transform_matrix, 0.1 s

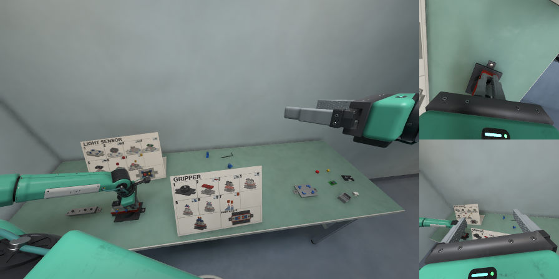R 437 -102 1506, 64 70 -32, 71 -69 -11, 110. L 362 470 935, 0 1 -100, -82 -58 0, 13. Base. Head 15 40. Camera 137 24 1638, 74 20 -64, 26 -96 0
right matrix: 0.296 0.713 0.635 0.437 0.158 -0.692 0.704 -0.102 0.942 -0.108 -0.317 1.506; gripper: 0.110
left matrix: 0.576 -0.818 -0.004 0.362 -0.818 -0.576 0.010 0.470 -0.010 -0.002 -1.000 0.935; gripper: 0.013
base: 0.000 0.000 0.000
head: 0.267 0.690

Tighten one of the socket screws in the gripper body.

right matrix: 0.294 0.713 0.636 0.436 0.157 -0.692 0.704 -0.102 0.943 -0.108 -0.316 1.507
left matrix: 0.738 -0.674 -0.007 0.364 -0.674 -0.739 0.008 0.471 -0.011 -0.001 -1.000 0.935; gripper: 0.023
